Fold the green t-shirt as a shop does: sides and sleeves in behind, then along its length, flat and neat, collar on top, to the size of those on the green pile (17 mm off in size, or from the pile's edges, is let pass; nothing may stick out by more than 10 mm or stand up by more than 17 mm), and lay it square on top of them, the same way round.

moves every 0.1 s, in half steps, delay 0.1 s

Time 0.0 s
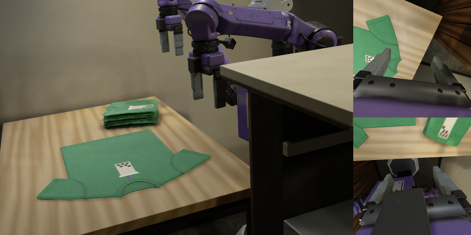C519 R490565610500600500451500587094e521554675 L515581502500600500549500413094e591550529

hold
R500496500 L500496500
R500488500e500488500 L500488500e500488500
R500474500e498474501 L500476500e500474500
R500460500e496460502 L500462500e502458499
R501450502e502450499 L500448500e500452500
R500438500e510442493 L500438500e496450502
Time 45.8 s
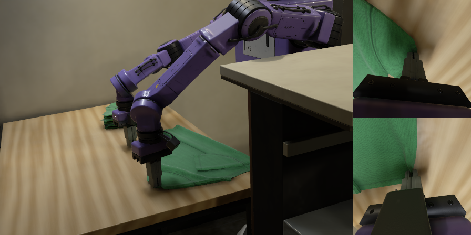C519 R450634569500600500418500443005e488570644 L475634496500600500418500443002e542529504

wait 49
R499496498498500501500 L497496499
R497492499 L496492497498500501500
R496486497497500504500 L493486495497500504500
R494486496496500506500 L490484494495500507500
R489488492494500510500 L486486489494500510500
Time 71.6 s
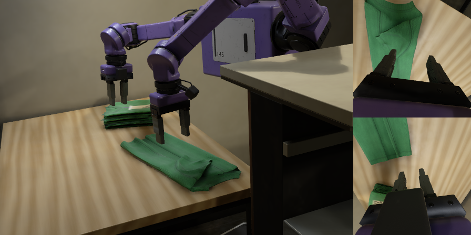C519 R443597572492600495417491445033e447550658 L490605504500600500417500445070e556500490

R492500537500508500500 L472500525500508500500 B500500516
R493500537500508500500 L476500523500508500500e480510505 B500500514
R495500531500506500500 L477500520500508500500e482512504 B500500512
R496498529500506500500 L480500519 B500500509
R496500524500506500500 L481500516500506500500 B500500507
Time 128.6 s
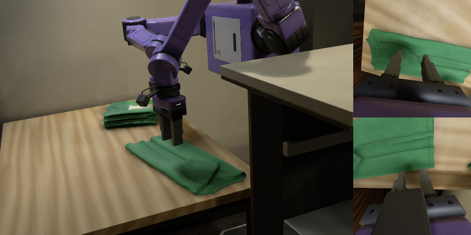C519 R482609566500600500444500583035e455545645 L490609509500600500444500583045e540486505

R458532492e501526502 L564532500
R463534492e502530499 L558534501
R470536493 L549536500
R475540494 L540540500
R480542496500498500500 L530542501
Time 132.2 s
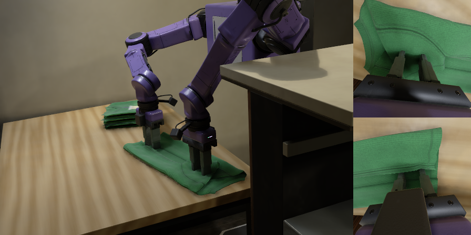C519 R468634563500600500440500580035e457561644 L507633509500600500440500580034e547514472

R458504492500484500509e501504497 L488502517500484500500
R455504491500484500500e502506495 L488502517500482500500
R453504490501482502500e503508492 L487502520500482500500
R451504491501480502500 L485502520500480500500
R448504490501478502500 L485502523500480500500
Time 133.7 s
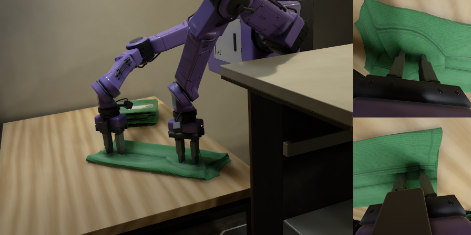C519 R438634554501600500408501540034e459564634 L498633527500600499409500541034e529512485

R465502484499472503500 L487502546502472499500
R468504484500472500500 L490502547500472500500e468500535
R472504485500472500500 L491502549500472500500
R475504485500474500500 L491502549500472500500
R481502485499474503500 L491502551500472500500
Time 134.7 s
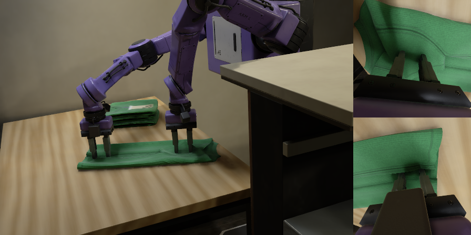C519 R428634548500600500400500499034e462565623 L495633548500600500400500499034e516510503

R499504489500476500500 L497502548500476500500
R502504490498476501500 L494502547500478500500e482504540
R505504491498478501500 L495502545500478500500e484504535
R505504493500478500500 L497502544502480499500
R508504494500480500500 L497502539502480499500
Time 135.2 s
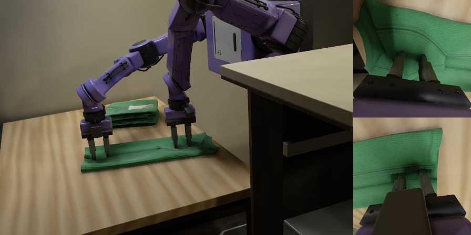C519 R428634546500600500402500481034e463565621 L494633558500600499402500481034e512510512

R508504494500482500500 L496502538500482500500
R509504496500484500500 L497502535500482500500
R507504496500484500500 L496502533500484500500
R507504496500486500500 L496502529503486501500
R507504496499488498500 L496502524501488502500
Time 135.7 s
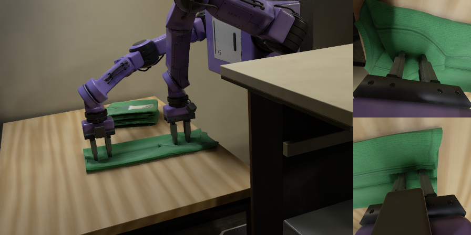C519 R430634545499600501405500468034e464565620 L493633566500600499405500468034e510510520

R507504496499490498500 L497502517
L498502510500496500500
hold
L498502501
hold
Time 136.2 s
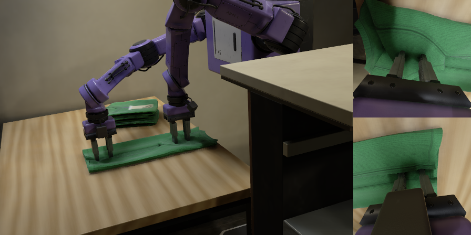C519 R431634545500600500407500463034e464565620 L493633569500600500407500464034e509510523

hold
R500494500 L497494499
R500480500e496498506 L496482497
R499464503e493492512 L495466494
R498450505 L493454490
R495450512 L486450480
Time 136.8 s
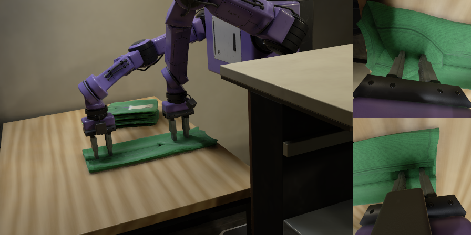C519 R431630545500600500407500463034e463564621 L492629568500600500407500464034e511508521

R490460516 L476456469
R482476522 L460462455e520498441
R474484524500500500503 L447468441500500500503
R468488527 L435472431
R468488529 L428476426
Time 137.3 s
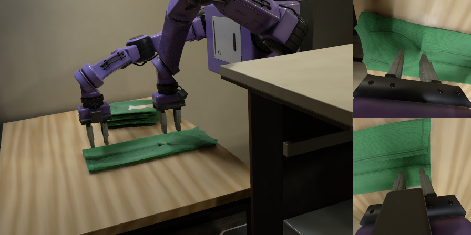C519 R427623549500600500407500463034e460560625 L484620559500600500407500464037e516505510

R469492528 L423482424
R468494527e497502512 L417486425e505532455
R474498519 L415490430
R479498512 L415494439
R487500506 L418500446
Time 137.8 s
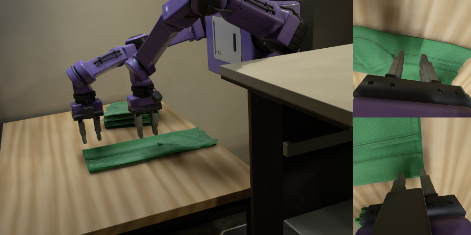C519 R420621555500600500407500463037e459560629 L466616543500600500407500464037e518511499

R489502505 L417506454
R492506502 L417512458
R492510502 L416518461e469554510
R493514499 L415524463e469562513
R494516501 L414530464
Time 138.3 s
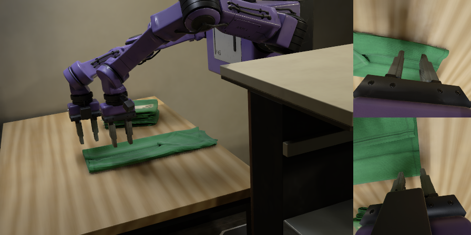C519 R418622555500600500407500463037e459560628 L447618533500600500407500464037e513520499

R496516500 L418532469
R496514502 L426530476
R496512500 L439526485
R497510499 L454520491
L471514496
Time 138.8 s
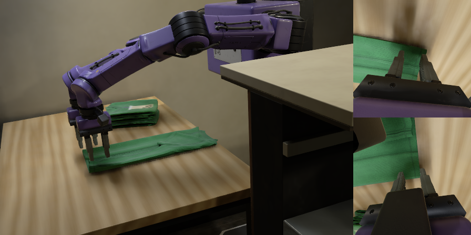C519 R417626555500600500407500463037e460561627 L431625526500600500407501464037e506535506

L486506498
hold
hold
hold
R500504500 L500502500
R501506502 L500506500
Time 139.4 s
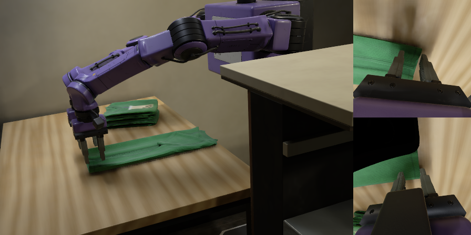C519 R417626555500600500407500463037e460561626 L428626526500600500407500464037e504539509

R501510502 L501510502
R501512502 L499512503
R501516502 L499516503
R501520502 L499520503
R501522502 L501522502
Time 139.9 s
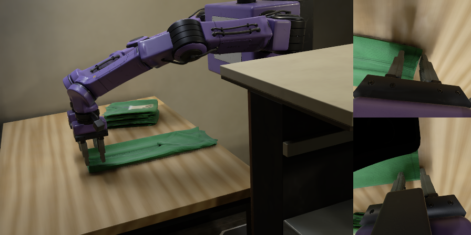C519 R417628556500600500407500463037e461562626 L428628526500600500407500464037e504541509

R499522503 L501520502
R499518503 L501518502500500500497
R499514503500500500497 L499516503500500500496
R500512500 L499512503
R500510500 L501510502500500500503
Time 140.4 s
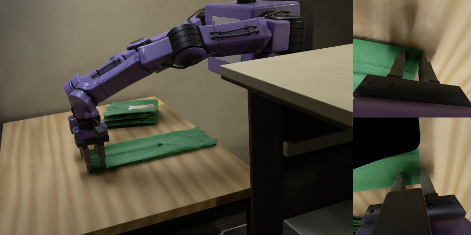C519 R417633556500600500407500463034e461564626 L428633527500600500407500464033e503544511

L500506500
R501504502500500500497 L500504500500500500497
R503504501500500500508 L501504502
R503504501500500500497e501510506 L503504501500500500497
R504504503 L504504500
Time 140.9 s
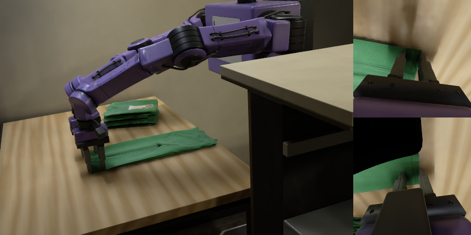C519 R417634556500600500407500463032e461564626 L428634527500600500407500464031e503544511

R504504503500502500496 L504504500500500500496
R504504503 L505502502
R505504502500500500496 L505504502500500500496
hold
R504504503502500499496 L505504502499500498497
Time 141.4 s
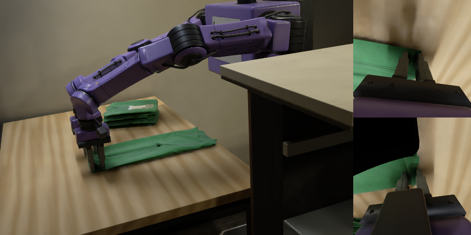C519 R418633556499600500407499464021e461565627 L429634527499600500407499464021e504543510

R504504503
R504504503500500500496 L505504502502500499496
R505504502 L505504502
R506504504499500498496 L505504502500500500496
L505504502
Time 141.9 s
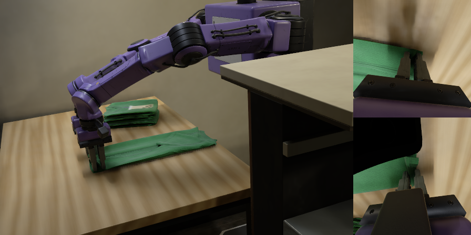C519 R419633557499600500407499463015e461565629 L430634528500600500407500464014e504542509

R504506503502500499496 L504504500500500500497
R504506503 L505504502
R504506503
R504506503 L503504501
hold
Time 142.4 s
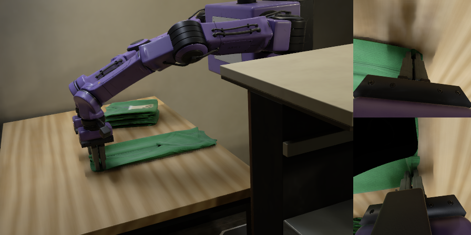C519 R420633557499600500407499464008e460565629 L431634528499600500407499464008e504541509

hold
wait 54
R504498503500500500500 L503498501
R506492504 L507490501498500501500
R510480506499500503500 L510480502
R512470507 L513468505497500504495e511466481
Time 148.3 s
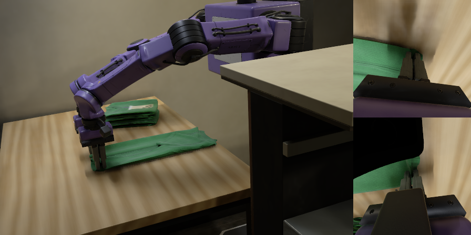C519 R420633557499600500407499464008e460565631 L432633528499600500407499464007e504540508

R520458508498500505500 L520458508498500505500
R524454508496500506500e490486538 L525452510499500507500
R528450511497500508500e490484543 L528452511497500508500
R530452512496500506500e492486542 L529452510497500508500
R530452512497500508500 L531454514496500506500
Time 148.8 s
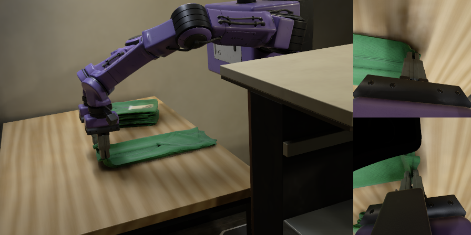C519 R425624559495600498407494464008e458562638 L436624530495600498407494464003e508530504

R533454513496500506500 L533454513496500506500
R536456514499500507500 L536454514496500506500
R537458516498500505500 L537456513497500508500
R537458513499500507500e497480530 L538458515499500507500
R537458513497500508500e498484528 L537458516498500505500
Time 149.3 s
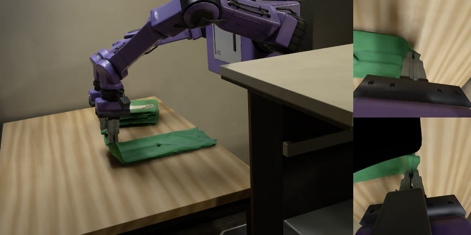C519 R432614562488599496408488464008e456556647 L444614533488599495408487464003e514516501

R538458515497500508500 L538458515496500506500
R539460516496500506500 L538460515496500506500
R539460516498500505500 L541460516497500508500e534458497
R541460516498500505500 L541462516496500506500e534460497
R543462515499500507500 L542462517496500506500
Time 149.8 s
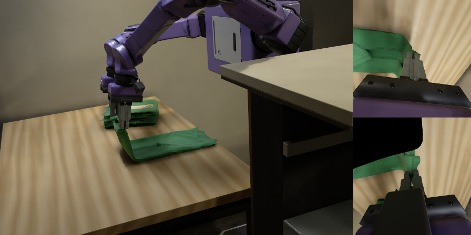C519 R441604566482598493409481464008e455552653 L452604536483598493408481464003e521505501

R544466517497500508500 L544466517496500506500
R545472518497500508500e502486521 L545472518497500508500
R545476520497500508500 L546476517497500508500
R547480519495500509500 L547480519496500511500
R547484519496500511500 L548484517496500511500
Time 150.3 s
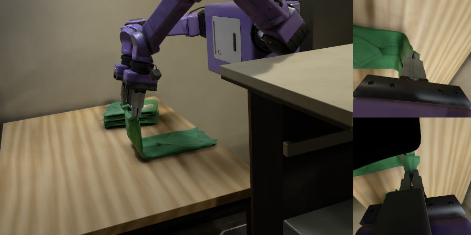C519 R451597569476597491410475465008e456547658 L462597540476597491410475465003e529496502

R545488518496500511500 L545488516496500511500e530468516
R539490516497500508500 L540490514495500509500e525474515
R530494512498500505500 L530494512496500506500e518482514
R522498509500500504500 L522498509
L512500505499500503500
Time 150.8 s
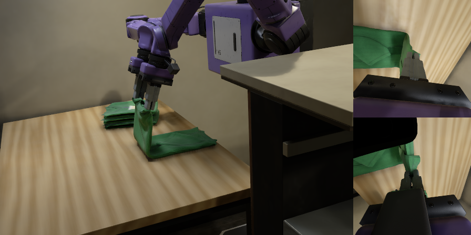C519 R460594573469594488412467466008e456544661 L472594543469594488412467466003e535489505

L505500502
hold
hold
hold
hold
hold
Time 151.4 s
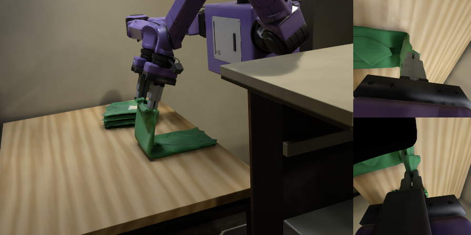C519 R461594574468594488412466466008e456543661 L473594544468594487412466466003e536488507

L499498498
R497498499 L497498499 B499500500
R495498498 L495500498 B497500500
R492498497 L492500497 B496500500
R491500495 L491500495 B495500500
R488500495 L488498495 B494500500
R486500494 L484500494 B492500500
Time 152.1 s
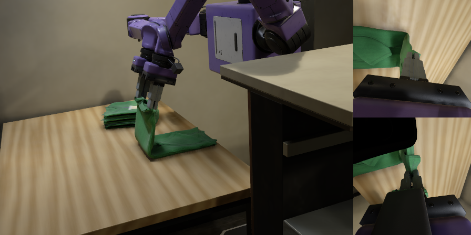C519 R461594574468594488412466466008e457543662 L473594544468594487412466466003e537488507

R481500494e498510501 L481500494 B491500500
R481500494e499512498 L480500492 B490500500
R479500493 L480498492 B490500500
R476500492 L476498492 B489500500
R474500488 L475500490 B488500499
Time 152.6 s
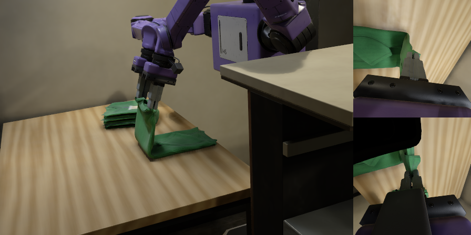C519 R462594574468594488412466466008e462545663 L473594544468594487412466466003e540490508

R472500489498500501500 L472500489 B486500499
R472498489 L472500487 B486500500
R471498490 L470498488 B485500500
R467498487e499510489 L467500487 B484500500
R464500486 L465500488 B484500500
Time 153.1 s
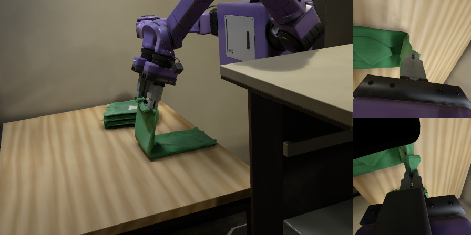C519 R462594574468594487413466466008e468545664 L473594544468594488412466466003e543492509

R464500486 L464500486e484518490 B484500500
R464500486 L464500486 B483500500
R464500486 L463500484 B482500500
R464498486 L464498486 B482500500
R463498484 L463498484 B482500500
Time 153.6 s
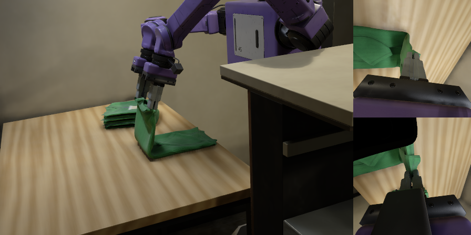C519 R462594574468594487412466466008e476547665 L473594544468594488412466466003e548496511

R462500485e498506483 L462498485 B482500499
R462500485e499510485 L460500486 B482500499
R462500485e499510485 L460500486 B482500500
R462498485e499508480 L462498485 B482500500
R462500485 L463500484 B482500500
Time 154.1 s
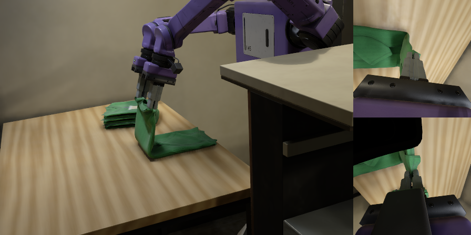C519 R462594574468594487412466466008e484548665 L473594545468594488412466466003e553500514

R463500484 L463500484 B482500500
R463500487 L463500484 B482500500
R464500486 L464500486 B483500500
R467498487 L465498488 B484500500
R467498487 L465498488 B485500500
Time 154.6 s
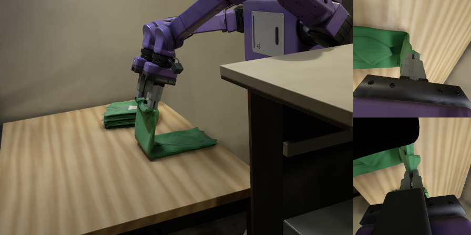C519 R462594574468594487412466466008e492549664 L473594544468594488412466466003e557504517

R467500487 L467500487e486524498 B485500500
R470500488 L470500488 B485500500
R472500489 L472500487 B486500500
R475498490e501506484 L472498489 B487500499
R473498491e501508479 L475500490 B488500499
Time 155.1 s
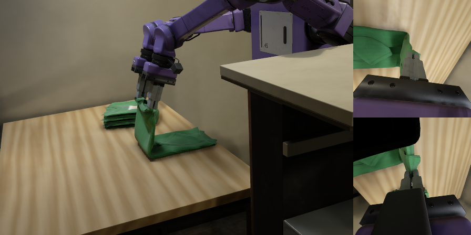C519 R462594574468594487412466466008e500549662 L473594544468594488412466466003e561509520

R474500493 L476500492 B489500500
R478500491 L479500493 B490500500
R483502493 L480500492 B491500500
R485500492 L483500493 B492500500
R486498494 L487500495 B494500500
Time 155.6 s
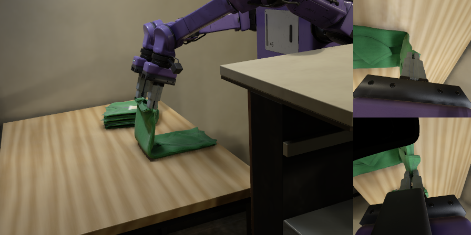C519 R461594574468594487412466466008e505550661 L473594545468594488412466466003e564512523

R487500495 L487498495 B495500500
R490500498 L489500496 B496500500
R493500499 L492500497 B496500500
L497500499
R497500499
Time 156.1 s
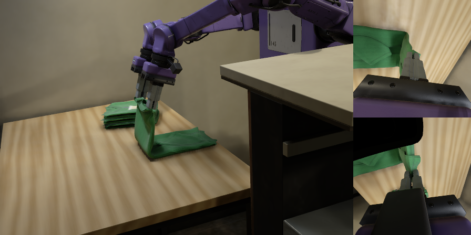C519 R461594574468594487412466466008e508550660 L473594544468594488412466466003e565514525

hold
hold
hold
hold
hold
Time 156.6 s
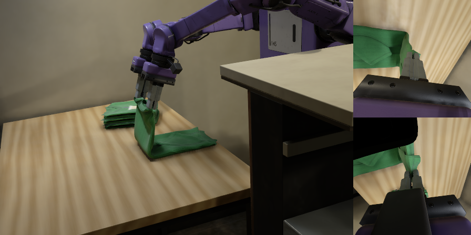C519 R461594574468594487412465466008e508550660 L473594544468594488412466466003e565514525

R505502502499500503500 L505502502499500503500
R511504504 L511504504
R520508508496500506500 L520508508496500506500
R525508510495500509500 L527508509495500509500
R533514513495500512500 L533512513495500513500
